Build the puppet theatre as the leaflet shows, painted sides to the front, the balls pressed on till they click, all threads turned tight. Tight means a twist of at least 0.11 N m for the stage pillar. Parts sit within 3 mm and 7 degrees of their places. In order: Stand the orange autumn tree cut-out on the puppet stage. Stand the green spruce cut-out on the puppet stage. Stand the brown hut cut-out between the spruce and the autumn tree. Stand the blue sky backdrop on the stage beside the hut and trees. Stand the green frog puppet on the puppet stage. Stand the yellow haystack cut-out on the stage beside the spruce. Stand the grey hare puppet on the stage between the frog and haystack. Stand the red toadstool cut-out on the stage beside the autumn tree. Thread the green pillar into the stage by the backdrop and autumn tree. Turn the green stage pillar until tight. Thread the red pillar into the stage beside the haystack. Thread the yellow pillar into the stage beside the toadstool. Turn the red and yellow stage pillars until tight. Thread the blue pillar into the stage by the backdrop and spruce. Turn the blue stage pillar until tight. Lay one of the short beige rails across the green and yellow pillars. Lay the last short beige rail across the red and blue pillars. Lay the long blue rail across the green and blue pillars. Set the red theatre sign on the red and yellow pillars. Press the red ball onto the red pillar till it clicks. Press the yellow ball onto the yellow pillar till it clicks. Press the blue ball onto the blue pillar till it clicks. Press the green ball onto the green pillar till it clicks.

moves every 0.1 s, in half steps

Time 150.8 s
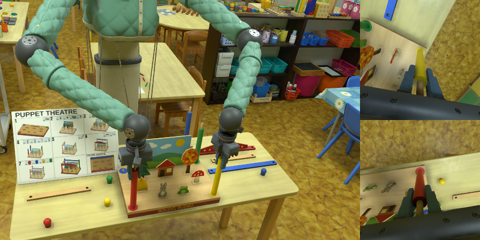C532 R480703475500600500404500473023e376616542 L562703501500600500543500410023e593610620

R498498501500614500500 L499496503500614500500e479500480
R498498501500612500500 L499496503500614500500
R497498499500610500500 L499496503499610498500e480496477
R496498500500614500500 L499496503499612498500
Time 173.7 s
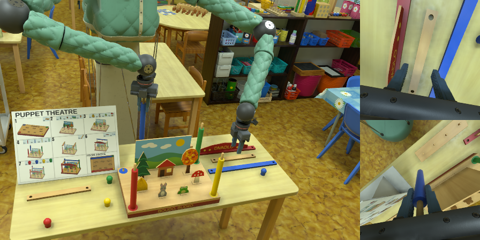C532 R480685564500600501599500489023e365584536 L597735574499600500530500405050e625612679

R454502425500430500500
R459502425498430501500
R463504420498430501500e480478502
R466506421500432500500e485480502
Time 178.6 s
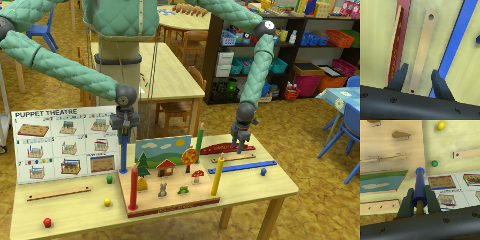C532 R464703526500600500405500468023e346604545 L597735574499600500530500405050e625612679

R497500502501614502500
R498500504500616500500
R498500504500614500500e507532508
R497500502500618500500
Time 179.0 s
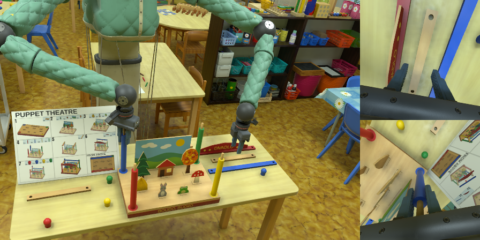C532 R464703526500600500412500547023e344610547 L597735574499600500530500405050e625612679

R497500502500616500500
R498500504500610500500e508534509
R497500502500570500500
hold
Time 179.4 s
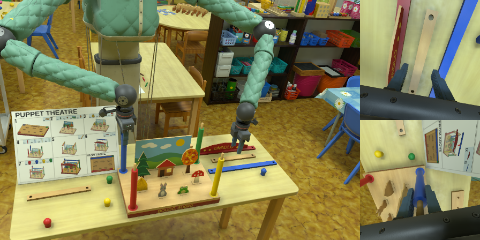C532 R464703526500600500464500593023e343614549 L597735574499600500530500405050e625612679

hold
R499500503
R498500501500500500511
hold
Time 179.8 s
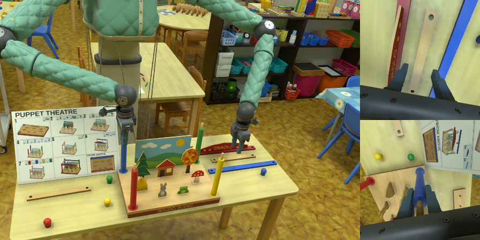C532 R464703526500600500466500594026e343615549 L597735574499600500530500405050e625612679

hold
hold
R497498502500492500500
R497496502500456500500
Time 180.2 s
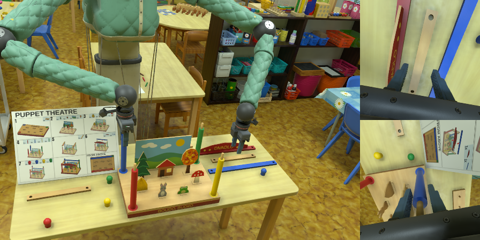C532 R464703526500600500462500592034e343615549 L597735574499600500530500405050e625612679

R497496502500414500500
R498496501500392500500e520474484
R499498503500390500500
R498496501500390500500
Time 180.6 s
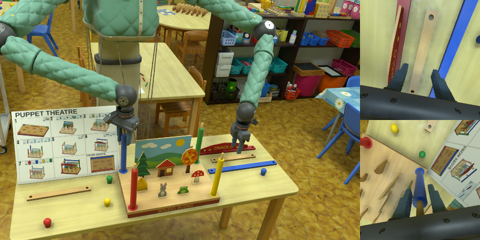C532 R464703526499600500409499541034e345610546 L597736574499600500530500405050e625612679

R497498502502390499500e518476487
R498496501502390499500
R498498501500390500500
R498498501500388500500
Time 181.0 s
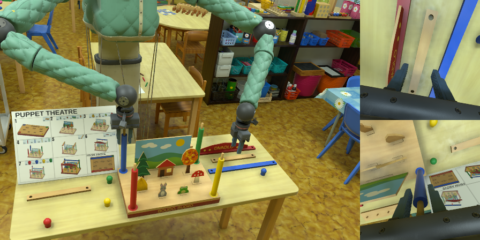C532 R464703526500600500403500474034e346604544 L597735574499600500530500405050e625612679

R497498502500388500500e519480489
R498496501502388499500
R497496502502390499500
R497496502500392500500e522480490
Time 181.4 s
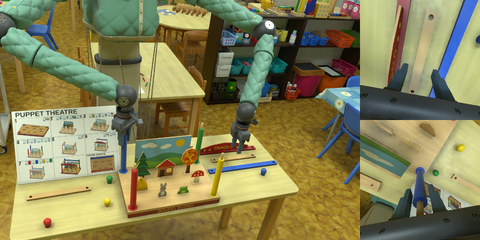C532 R464703526499600500459500409034e348600543 L597736574499600500530500405050e625612679

R497498502500388500500
R498498501500386500500
R498498501502388499500e520482491
R498496501502390499500
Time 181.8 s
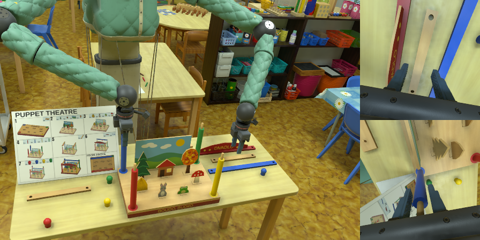C532 R464703526500600500537501407034e350595541 L597736574499600500530500405050e625612679

R498496501500390500500
R497498502500390500500
R497498502502390499500e523484491
R497498502502388499500
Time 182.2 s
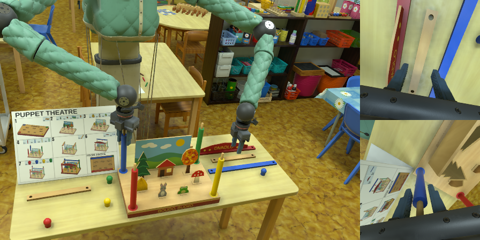C532 R464703526499600500592501461034e352590540 L597735574499600500530500405050e625612679

R498498501500390500500
R498496501500388500500
R498496501500396500500e524488493
R497498502500432500500
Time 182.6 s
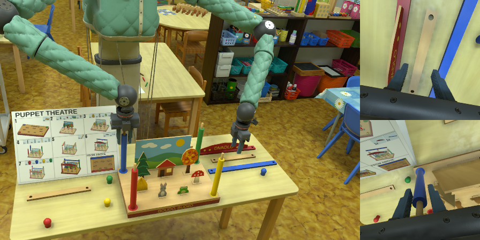C532 R464703526499600500594501534034e354586539 L597735574499600500530500405050e625612679

R497498502500472500500
hold
R497496502500500500466
hold
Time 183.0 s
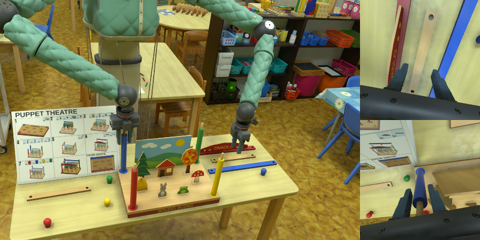C532 R464703526499600500592501539034e354586539 L597735574499600500530500405050e625612679

hold
R498498501
hold
hold
R498498501500508500500
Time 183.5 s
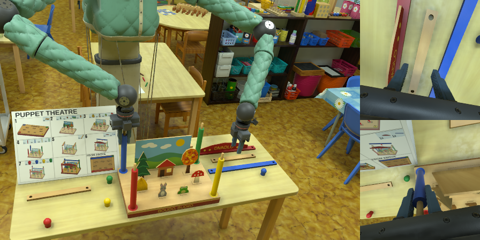C532 R464703526499600500592501539023e354586538 L597735574499600500530500405050e625612679

R498498501500546500500
R498498501500586500500e505522501
R498498501500608500500
R497498502499612498500
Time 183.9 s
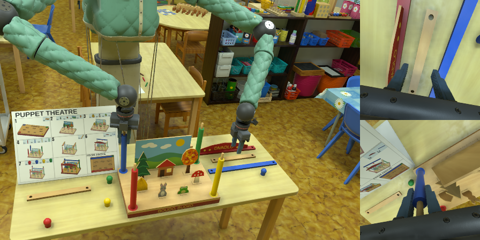C532 R464703526499600500599501490023e353588539 L597736574499600500530500405050e625612679

R497498502498614501500e502526503
R498498501498612501500
R497498502498612501500
R497498502498612501500e506526503
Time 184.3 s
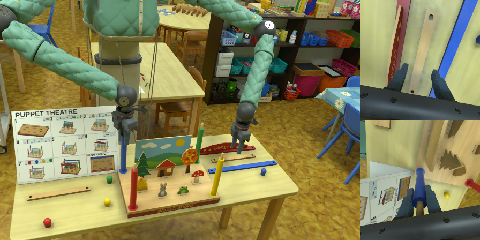C532 R464703526500600500561500421023e350593541 L597735574499600500530500405050e625612679

R496498500500614500500
R497498502500612500500
R497498502498614501500e505528504
R497498502500612500500
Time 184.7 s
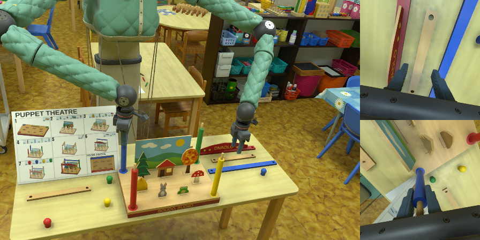C532 R464703526500600500485500401023e348597542 L597735574499600500530500405050e625612679

R497498502500614500500
R497498502500612500500e507528505
R497498502500612500500
R497498502501616502500
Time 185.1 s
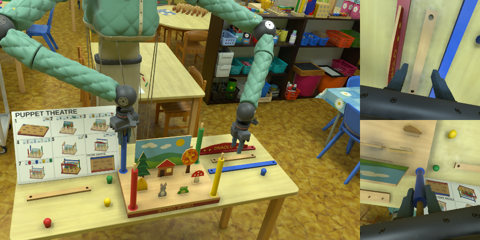C532 R464703526500600500418500443023e347602544 L597735574499600500530500405050e625612679

R497498502501612502500e506530506
R497498502500614500500
R498498504500616500500
R498498504501614502500e508530507
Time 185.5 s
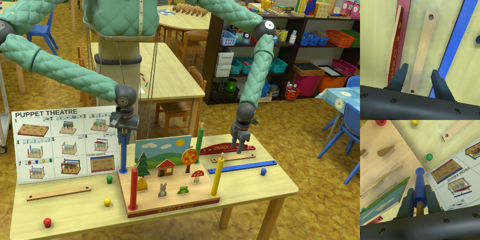C532 R464703526500600500402500519023e345608546 L597735574499600500530500405050e625612679

R498498504500614500500
R498498504500614500500
R498498504501614502500e509532508
R498498504500606500500
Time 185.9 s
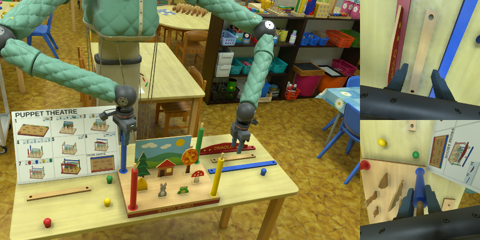C532 R464703526500600500438500579023e344613548 L597735574499600500530500405050e625612679

R499498503500568500500
R499498503500528500500
hold
hold
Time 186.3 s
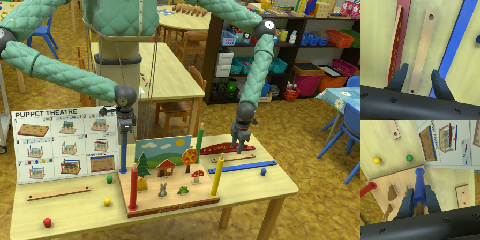C532 R464703526500600500475500597023e343616549 L597735574499600500530500405050e625612679

R498498501500500500511
hold
hold
hold
R497498502500492500500
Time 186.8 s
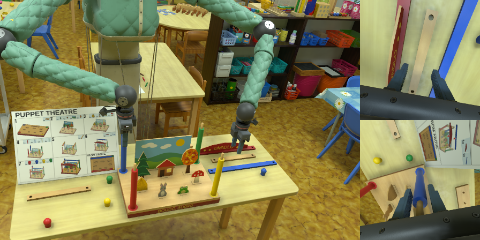C532 R464703526500600500475500597034e343616549 L597736574499600500530500405050e625612679

R497496502500454500500
R497496502500414500500e518482487
R498496501500392500500
R498496501500388500500e520472484
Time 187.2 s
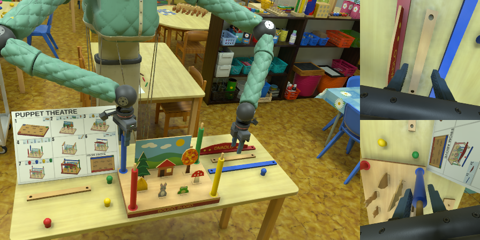C532 R464703526500600500431500572034e344612547 L597735574499600500530500405050e625612679

R498498501500388500500
R498498501502386499500
R497498502502386499500e521480488
R497496502500386500500
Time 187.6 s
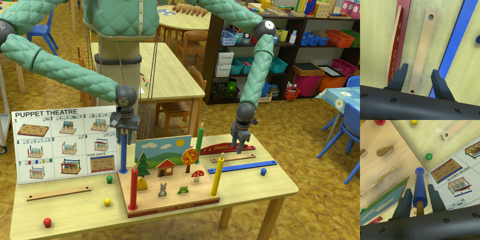C532 R464704526500600500400500500034e346606545 L597735574499600500530500405050e625612679

R498496501500388500500
R498498501500388500500e521480488
R498498501500386500500
R498496501502388499500
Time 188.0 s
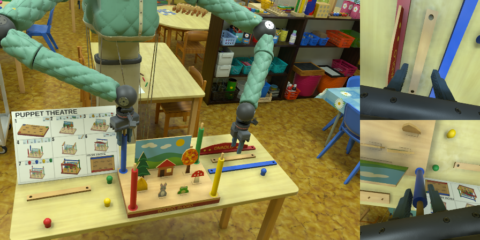C532 R464703526499600500430499428034e347601543 L597736574499600500530500405050e625612679

R497496502502386499500e522480490
R497496502500388500500
R498496501500388500500
R497498502502386499500e520482491
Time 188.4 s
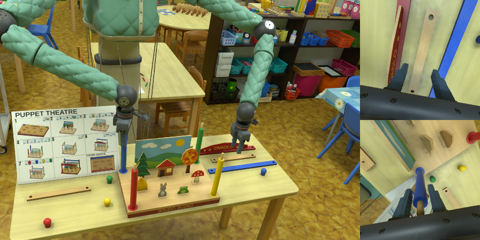C532 R464703526499600500504500400034e349596541 L597735574499600500530500405050e625612679

R497498502502386499500
R498498501500384500500
R497498502500386500500
R498496501502388499500e523482491
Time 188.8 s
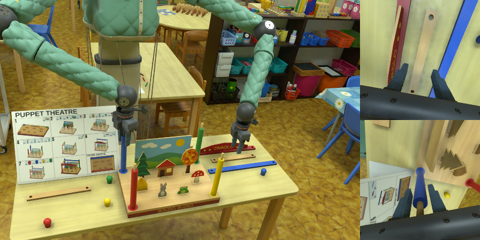C532 R464704526499600500575501434034e351592540 L597736574499600500530500405050e625612679

R498496501502388499500
R498496501500388500500
R497498502500386500500
R498496501500392500500e526486492
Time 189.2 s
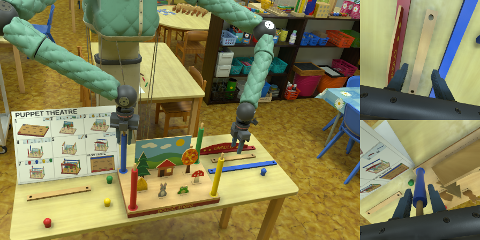C532 R464703526500600500600500508034e353587539 L597735574499600500530500405050e625612679

R497498502500430500500
hold
hold
R497498502500500500466
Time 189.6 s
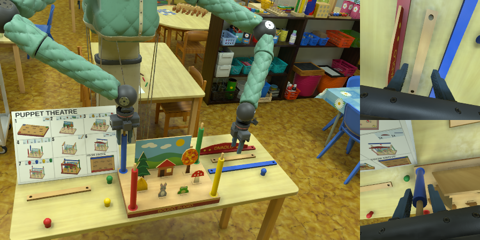C532 R464703526499600500592501538034e354585538 L597735574499600500530500405050e625612679

hold
hold
hold
hold
hold
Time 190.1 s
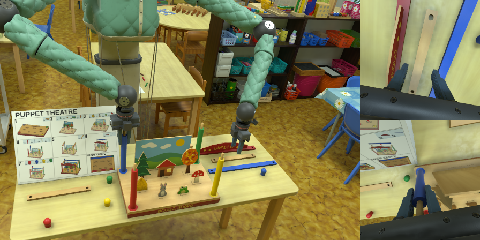C532 R464703526499600500592501539023e354585538 L597735574499600500530500405050e625612679

R497498502500508500500
R497498502500546500500
R498498501500586500500
R498498501500608500500e504524502
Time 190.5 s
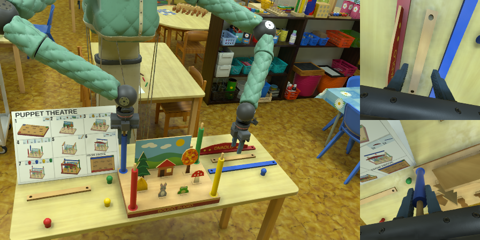C532 R464703526499600500600501509023e353587539 L597736574499600500530500405050e625612679

R497498502500612500500
R498498501500612500500
R498498501500614500500e502526503
R497498502498614501500
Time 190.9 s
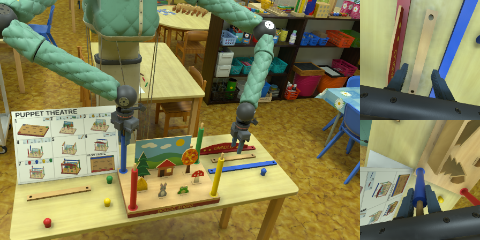C532 R464703526500600501576501435023e351591540 L597735574499600500530500405050e625612679

R497498502498616501500
R497498502498616501500
R497498502500612500500e505528504
R497498502500614500500
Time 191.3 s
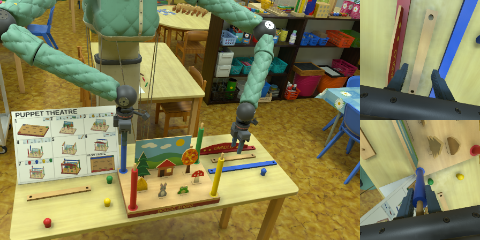C532 R464703526500600500505500400023e349596542 L597735574499600500530500405050e625612679

R497498502500616500500
R497498502500614500500e501528506
R497498502500614500500
R497498502498614501500
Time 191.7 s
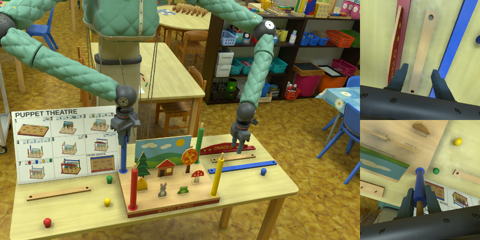C532 R464704526500600500431500428023e347601543 L597735574499600500530500405050e625612679

R497498502498612501500
R497498502500614500500e507528505
R497498502500614500500
R497498502498612501500
